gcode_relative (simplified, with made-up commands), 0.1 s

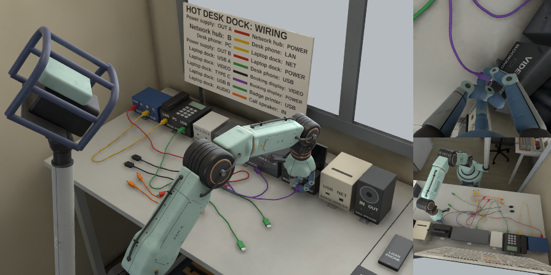R 615 -81 45, 8 9 -99, 100 -4 8, 20, tips 0 28 102, 12 4 149, -12 5 149. Base. Camera -501 -759 1179, 59 56 -58, 65 -76 -7

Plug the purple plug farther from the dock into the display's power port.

G91 G1 X1.7 Y-0.2 Z-0.1 A-0.5 B-0.9 C-0.4 S4.8
